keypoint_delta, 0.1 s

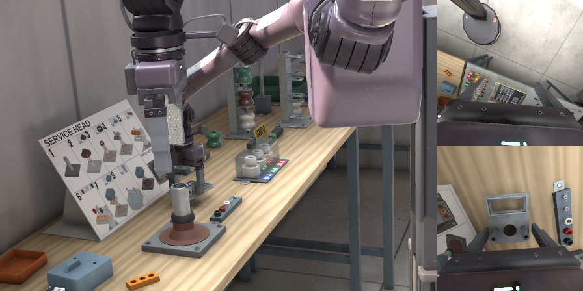R -149 720 1927, 0 100 0, 81 0 -59, 92. L -86 283 906, 0 100 0, -9 0 -100, 110. Base. Camera 1590, -2 30 95, 100 8 0

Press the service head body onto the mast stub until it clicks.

R499500499534500479470501526 L500500500 B500500500
